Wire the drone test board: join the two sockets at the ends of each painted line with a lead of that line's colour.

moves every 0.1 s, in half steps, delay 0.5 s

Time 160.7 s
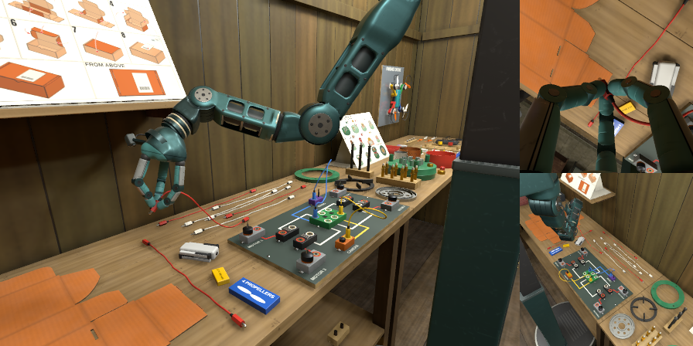C515 R444553397479596480570529565005t500490649i510506651m490506651e533516420

R591508543518500478500i463482466m537480465
R591510543518500478500i463482466m537480465
R590512545520498478500i463482466m537480465
R591514546520498478500i463482466m537480465
R588518546520500478500i463482466m538480465
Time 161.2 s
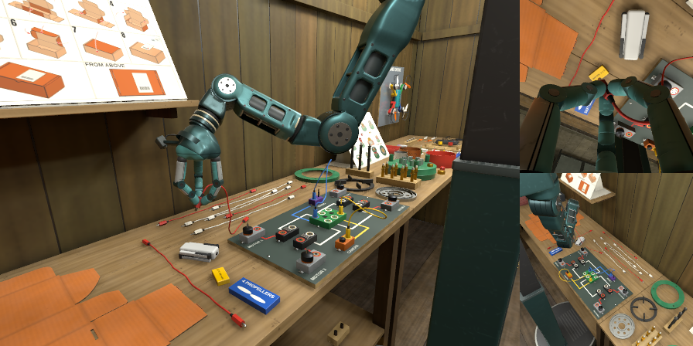C515 R467554404496600497572505569005t500490649i510506651m490506651e543521418

R587522548518500478500i463482466m538480465
R583528546519500477500i463482466m538480465
R578540545522498476500i463482466m538480465
R567554537520498478500i463482466m538481465
R543576524515500484500i463482466m538481465
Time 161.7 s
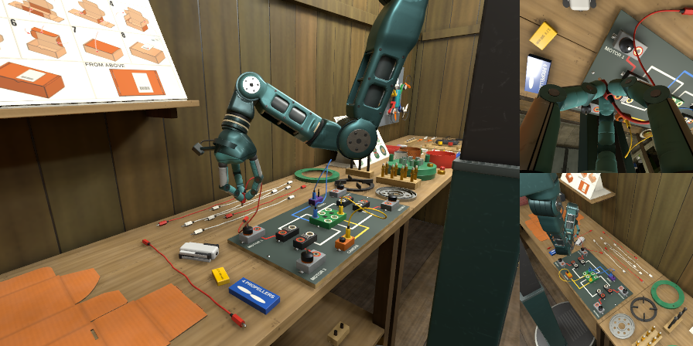C515 R491557416514598513571481568005t500490649i510506651m490506651e554525419

R519584512509500490500i463482466m538481465
R506574503i463482466m538481465
R500550500i463482465m538481464
R500526500i463482465m538481464
Ri463482465m538481464
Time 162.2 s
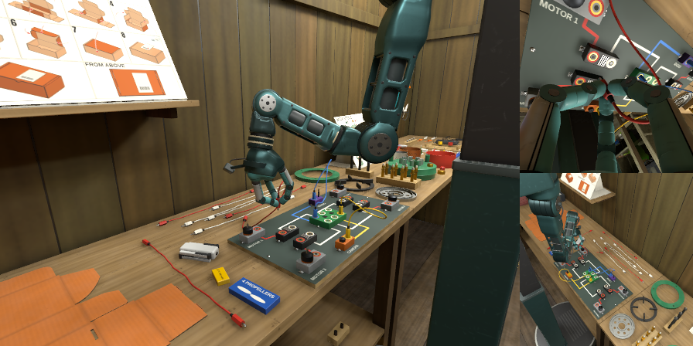C515 R511567427532590529565457563005t500490649i510506651m490506651e566528419

Ri463482466m538481464
Rt500524483i463482466m538481464
Ri463482466m538481464
Ri462482466m538481464
Ri462482466m538481464
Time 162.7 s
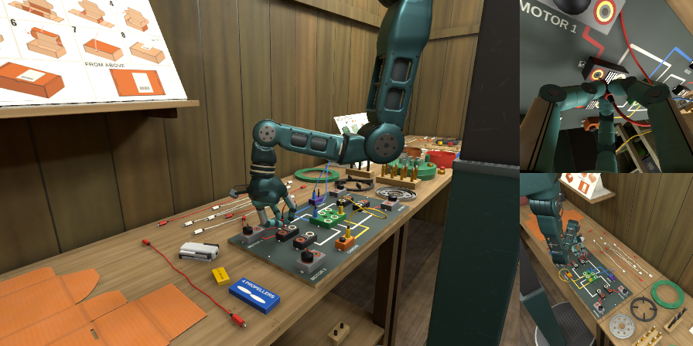C515 R512581428535588532563453562005t500490649i510506651m490506651e569528419

Ri462483466m538481464
Ri462483466m538481464
Rt500524484i462483466m538481464
Ri462483466m538481464
Ri462483466m538481464
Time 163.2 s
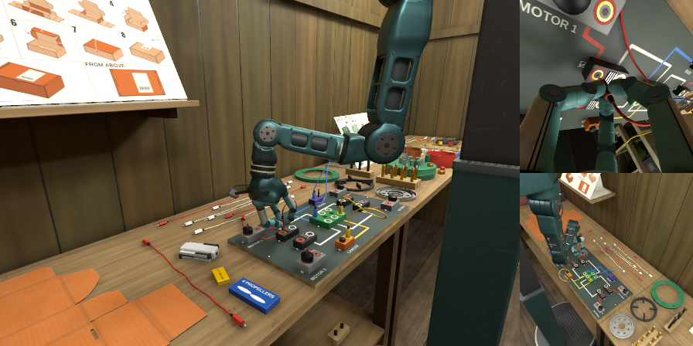C515 R512581428534588532563453562005t500490649i510506651m490506651e569528419

Ri462483466m538481464
Ri462483466m538481464
R500500500501500499500i462483466m538481464
R499504499504498498500i462483465m539481463
R499506499504498498500i462483465m539481463
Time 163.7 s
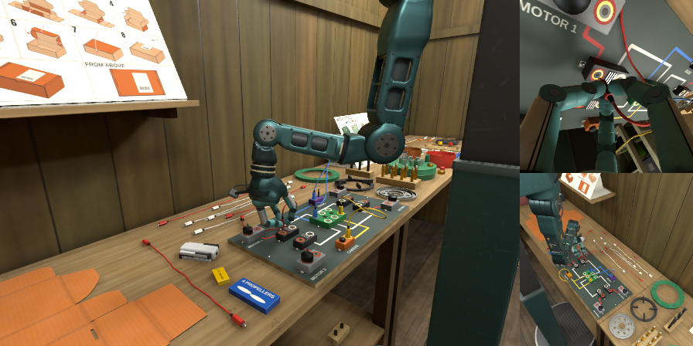C515 R512581428534589531563453562005t500490650i510506651m490506651e569528419

R500508500i462483465m539481463
R500508500i462483465m539481463
R500508500i462483465m539481463
R500506500i462483465m539481463
R500504500i462483465m539481463
Ri462483465m539481463
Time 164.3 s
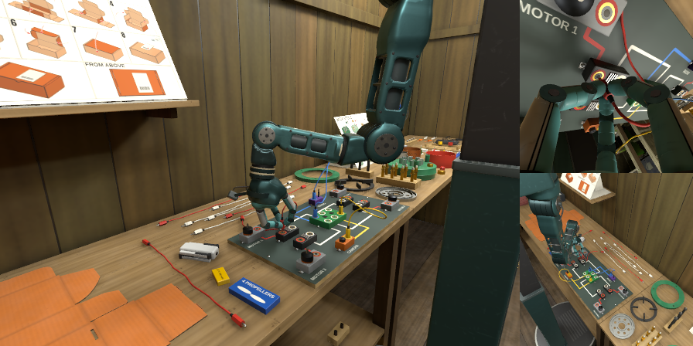C515 R512581428535587534562452561005t500490650i510506651m490506651e569528419

Ri462483465m539481463
Ri462483465m539481462
R501504501i462483465m539481462
R501506501i462483465m539481462
R501510501i462483465m539481463
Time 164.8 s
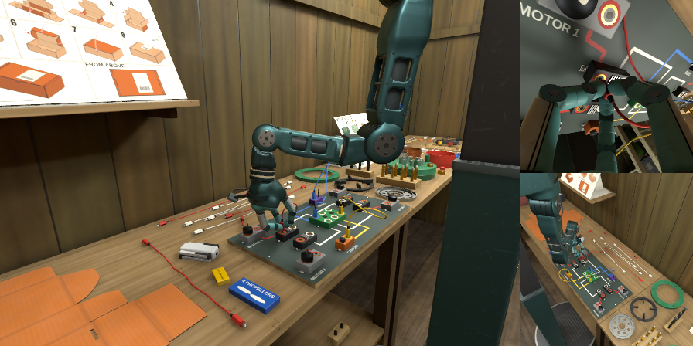C515 R512583428535587534562452561005t500490650i510506651m490506651e569528419

R501514501t500523484i462483465m539481463
R503516503i462483466m539481463
R503518503i462483465m539481463
R504520504i462483465m539481463
R504520504t500523485i462483465m538481464
R504522504t500525482i465480467m536479466
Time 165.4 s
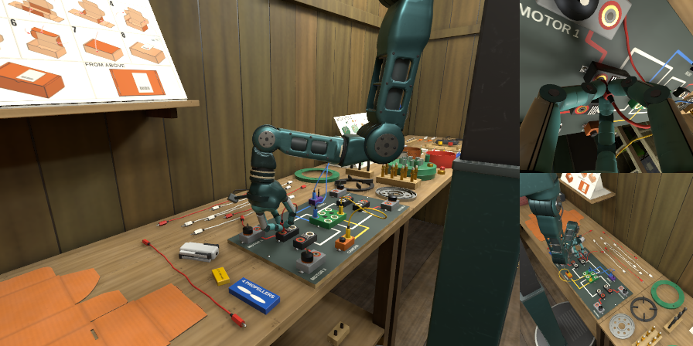C515 R512583428535588534562452561005t500490649i510506651m490506651e569528419

R504522504501500499500
hold
hold
hold
R503510503
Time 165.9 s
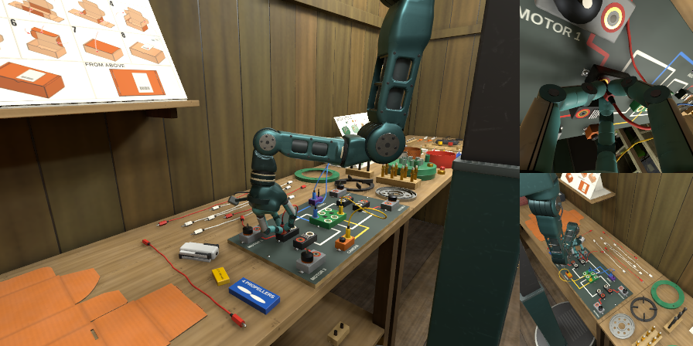C515 R512585428534588534563452561005t500491649i510506650m490506651e569528419

R500502500
R500498500
R500496500t500519488i471483477m529483476
Rt500507497i489494494m511493494
Rt500500499i500500499m501500500
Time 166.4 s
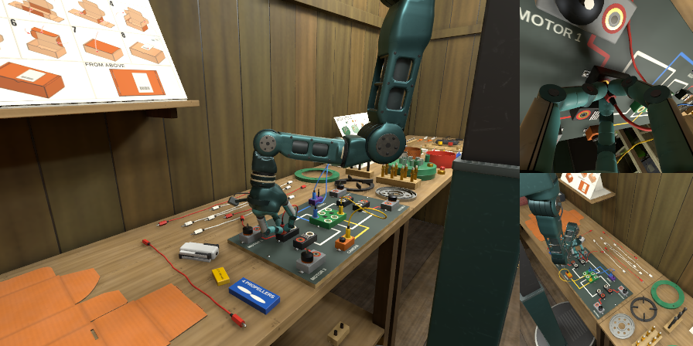C515 R512585428534587534563452561005t500492648i510506650m490506651e569528419

R500498500t500499499i501500499m499500499
Rt500499499i501500499m499500499
hold
hold
Rt500501499
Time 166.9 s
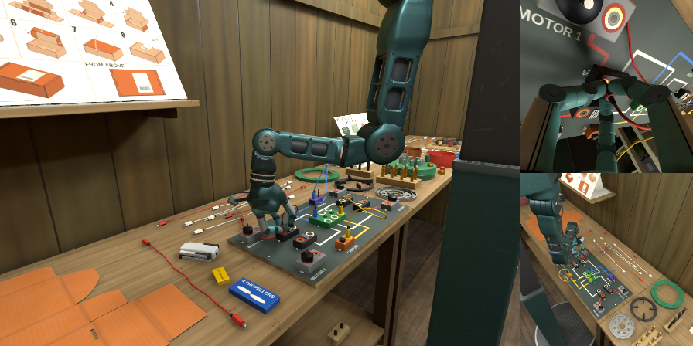C515 R512585428535587534563451561007t500490649i511506651m489506652e569528419

R500498500
R500494500
R500490500t500501499m501499499
R500488500i499499499
R500486500
R500490500t500501500i499499500
R500496500
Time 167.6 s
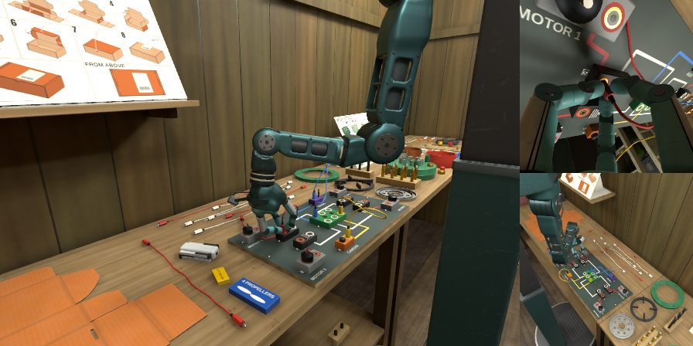C515 R512585428535587534563451561011t500488648i513507651m487507652e569528419

hold
hold
R500480500t500497500i503502500m498501500
R500460500t500491503i507504501m494504501
R500442500t500490504m493504502
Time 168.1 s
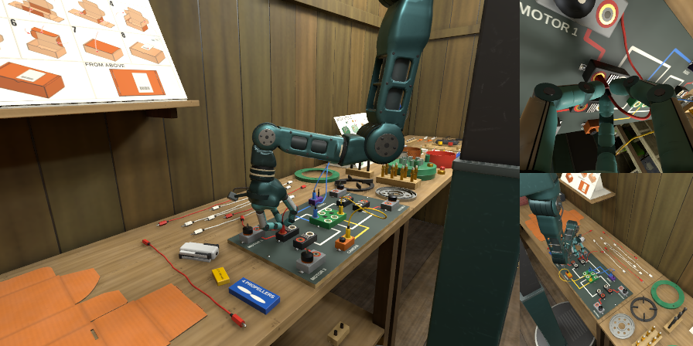C515 R512582428535587534563451561009t500489647i512507650m488507651e569528419

R500436500500498500500t500495504i501501502m499501502
R500448500503490503500t500499501i497498499m503498499
R499464501509478508500t500511495i484491491m517490491
R499470501515462514500t500501500i499500500m501499500
R497466503518448516500t500507497i492495496m508495496
R496468507522442515500t500496503i507504504m493504504
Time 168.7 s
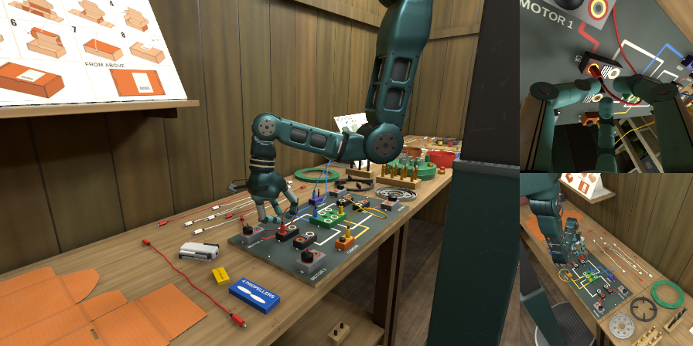C515 R512575428534587534563451561021t500482650i517510651m483510652e568528419

R493474510525442512500t500501500i499499500m501499500
R489480512526444507500t500496503i506504504m493504504
R488482513526444505500
R486486515528442502500
R486488515530442500500
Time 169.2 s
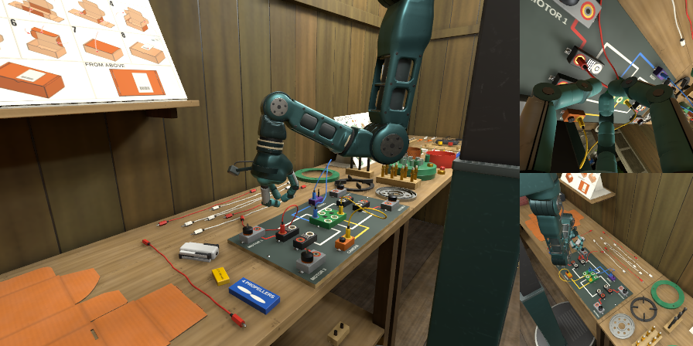C515 R511564429516586548550451571008t500485650i509505649m491505649e572528418

R485490516531444496500
R485492519532446494500
R484496520532446492500
R482498519534448490500
R482500519535448486500
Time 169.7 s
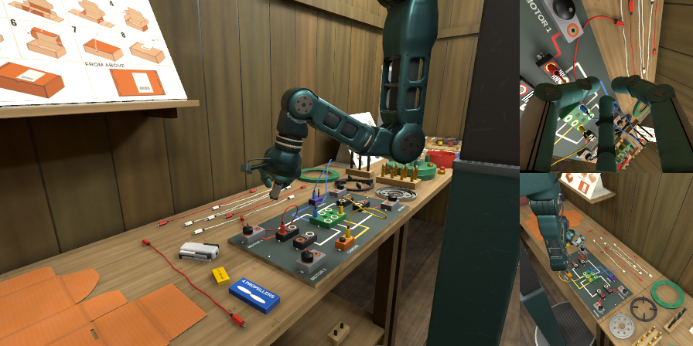C515 R507558432481573566515436576017t500482653i514508652m486508653e582528420

R481500521536448484500
R481502523536450482500
R480504522535452480500
R480506522534454477500
R478508524537454474500
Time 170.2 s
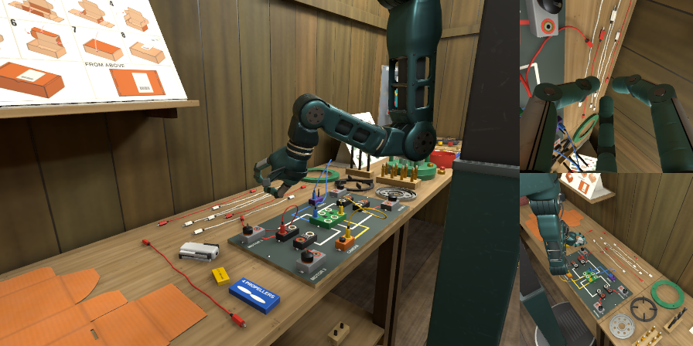C515 R502556437451556567479418553018t500482653i514508653m485509653e589528421

R478508524537454472500
R478510524534456469500
R477512522533456468500
R477514522533458465500
R478514524532458462500
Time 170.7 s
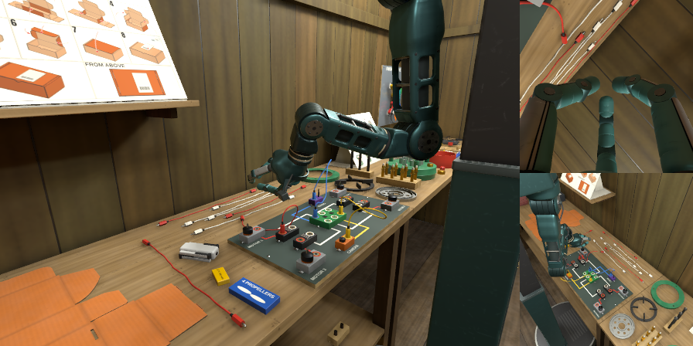C515 R497556442432546557450414510018t500482653i514508653m485509653e592527421

R478514524530460459500
R478518521528462458500
R478518521527462456500
R480520519525462455500
R480520519525464455500
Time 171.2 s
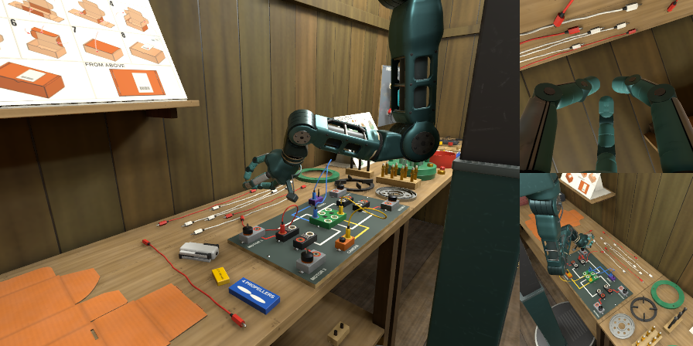C515 R491559448425551542434434463018t500482653i514508653m485509653e588528419

R481522515524464454500
R482524516522466450500
R484526515519466447500
R483528512518468448500
R485530511515468448500
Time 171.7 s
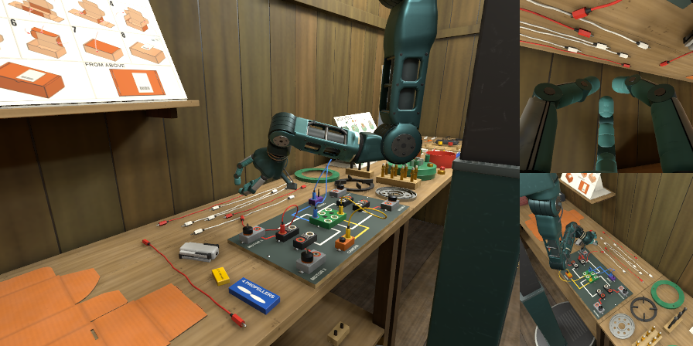C515 R486564454435569532436473428018t500482653i514508653m485509653e578528419

R488530508513470447500
R489532506512470446500
R492534503509470446500
R494532503505474456500
R497524503504482469500
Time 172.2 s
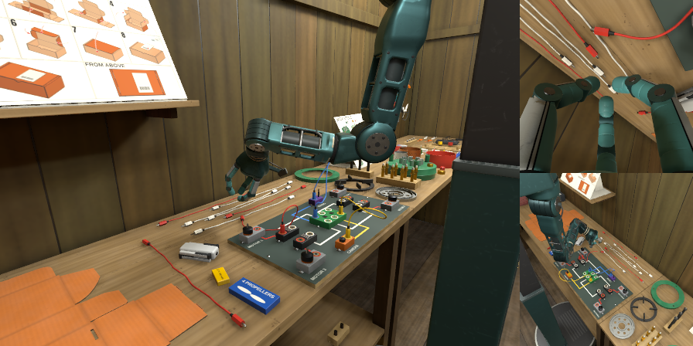C515 R482571457460587530459512410018t500482653i514508653m485509653e563527420

R500512500502490483500
hold
hold
hold
R512536522499496501500
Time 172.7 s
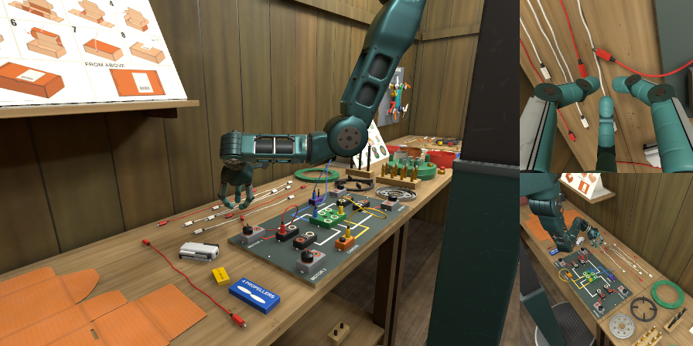C515 R480580459494595532494531405018t500482653i514508653m485509653e548523420

R521566539499492501500
R521564533500492500500
R508538515
R502522504
R499512501
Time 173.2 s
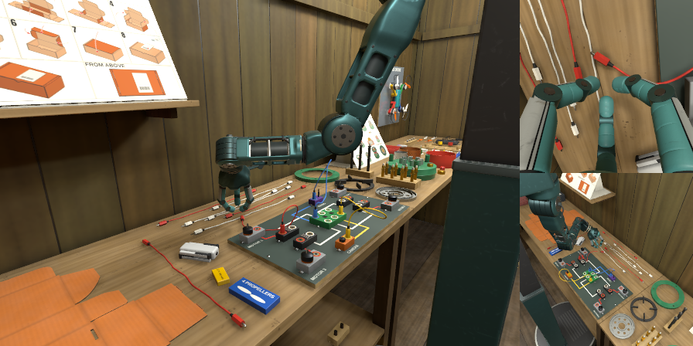C515 R480581459500595533501533405018t500482653i514508653m485509653e546522420

R500510506
R499510510
R501510514
R499510516i497499500m503498500
R500510511i496497500m505497500
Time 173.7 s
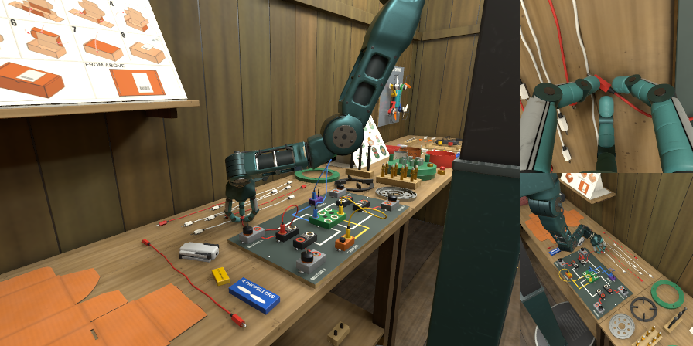C515 R483593465498595533505533406018t500483653i514508653m485509653e547523422

R500508508i496498500
R502508507t500505498i493496496m506496496
R502508507t500507497i493496495m507496495
R502506507t500507497i492495495m508495495
R502502504t500507497i491495495m509495495
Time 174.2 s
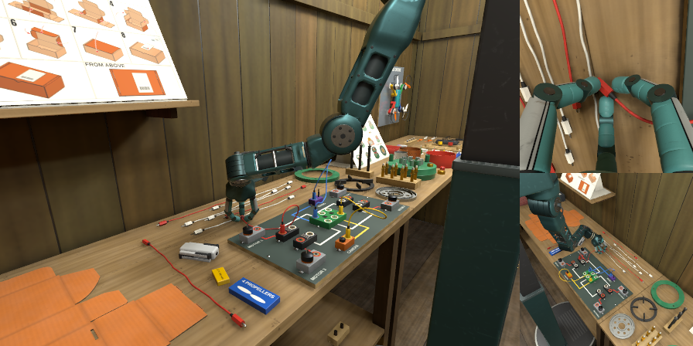C515 R483593467498594533505533406016t500483652i514508652m486508652e547523423

R501496501t500507497i490494494m510494494
R501490499
R501476499t500509496i488493493m511493493
R500464500i487492493m512493493
R501454501t500508496i486492492m513492492
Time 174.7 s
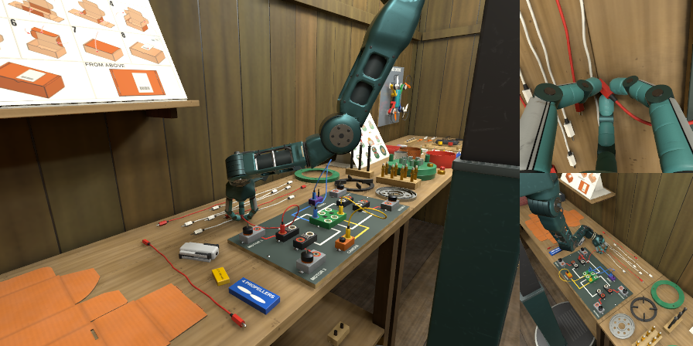C515 R483593469498594533505533406012t500485651i512507652m489507652e547523424

R501456501t500509495i486491491m514491491
R500472500t500510495i485491490m515491490
R500488500i484490490m516490490
Rt500511495i483490489m517490489
R500500500t500511494i482489488m518490488
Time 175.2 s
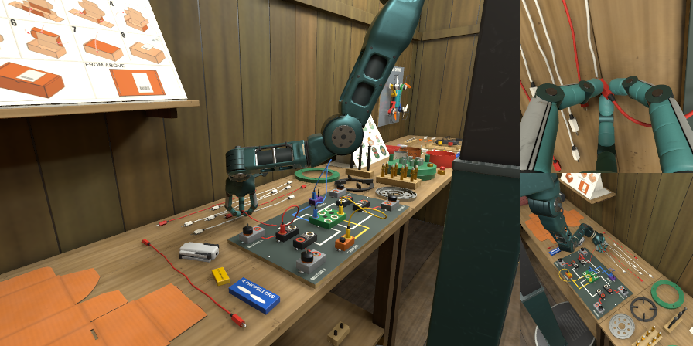C515 R483589469498595533505533406009t500487651i511506651m489506651e548523423

R500498500t500512494i481489488m519489488
R501484499496496499500t500512493i480488486m520489487
R501466496493492496500t500513493i479488486m521488486
R504450487486484492500t500514492i478488485m522488485
R508440480480478489500t500515492i477487484m523487484
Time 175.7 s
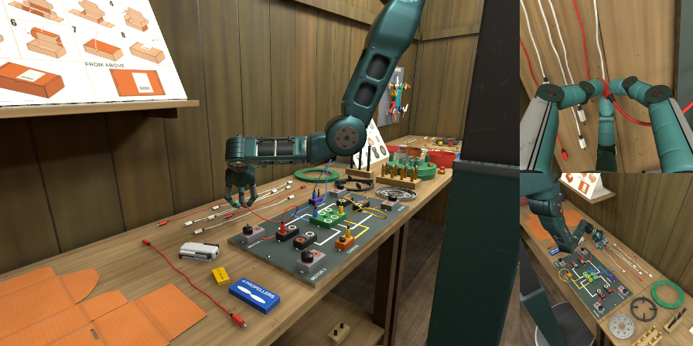C515 R483583469498595532505532406008t500488650i511506651m489506651e550524423

R510442471477474487500t500515491i476487483m524487483
R513452466477474487500t500516491i475486482
R513462463477472487500t500517490i474486481m525486481
R514468461477472487500i474485480m526486481
R513474460477474487500t500518489i473485479m527485479
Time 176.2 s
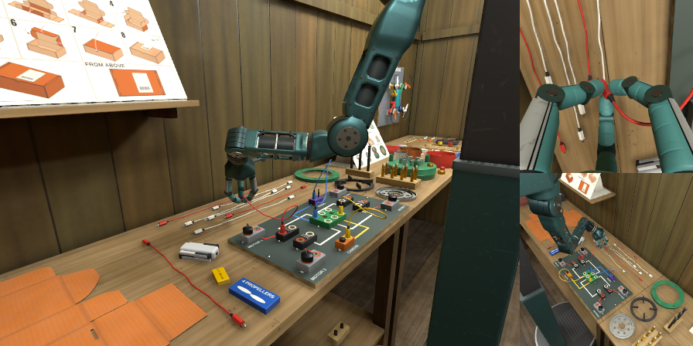C515 R484577467499596527511527404007t500488650i510506651m490506651e551524423

R513478460475474485500i472485478m528485478
R513484460475474485500t500519488i471484477m529485478
R513488460475472488500i470484476m529484477
R513494460475474488500t500520487i470484475m530484476
R514498461477474487500t500521486i469483474m531484474
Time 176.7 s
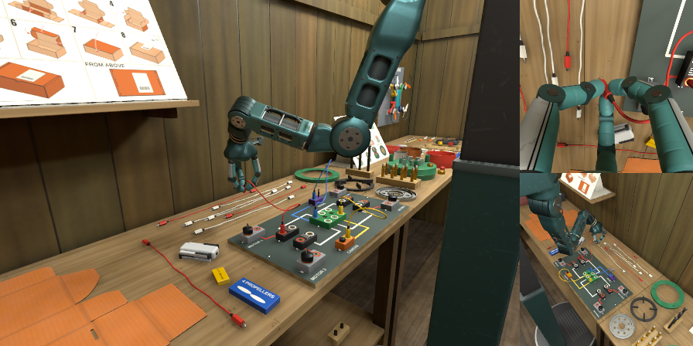C515 R487565458506600508536505407007t500489650i510506651m490506651e553525424

R514504461475474485500i468483473m532483474
R513510463475472485500t500522486i467483472m532483473
R510520466475474488500t500523485i467482471m533482472
R509534470475474488500i466482469m534482470
R505558480481480491500t500524484i465482469m534482470
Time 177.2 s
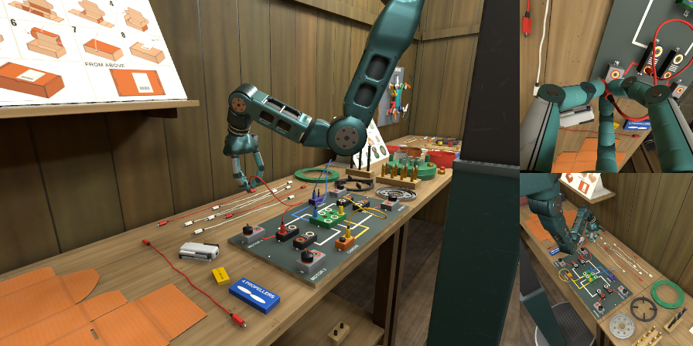C515 R491561447517598490556481419006t500489650i510506651m490506650e551524425

R504576490487486493500t500524483i465481467m535482468
R503578497493492496500t500525483i464481467m536481468
R500562500i464481467m536481468
R500534500i464481467m536481468
Ri464481466m536482467
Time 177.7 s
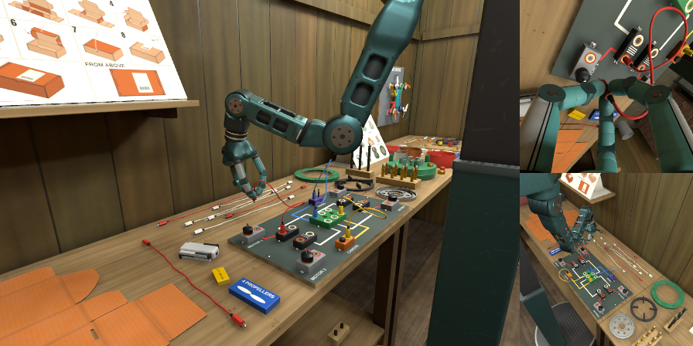C515 R494565437533591476569459441006t500489650i510506650m490506650e549523426

R500500500i464481466m536482467
Ri464481466m536482467
Ri464481466m536482467
Ri464481466m536482467
R500500500i464482466m536482467
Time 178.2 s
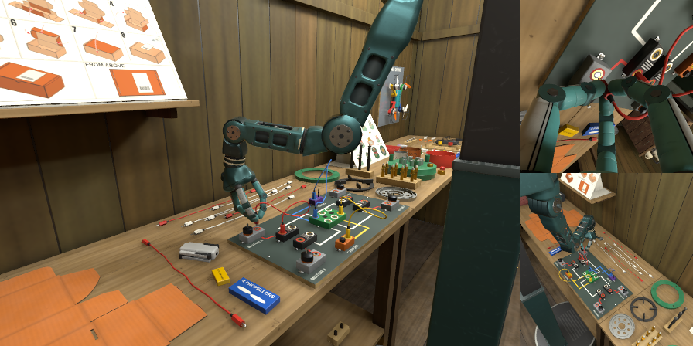C515 R495581436539588472572452449006t500489650i510506650m490506650e549523426

R500502500503500500500i464482466m536482467
R500504500i464482466m536482467
R501506499i464482466m536482467
R500508500i464482466m536482467
R500508500t500524483i464482466m536482467
R499508501i464482466m536482467
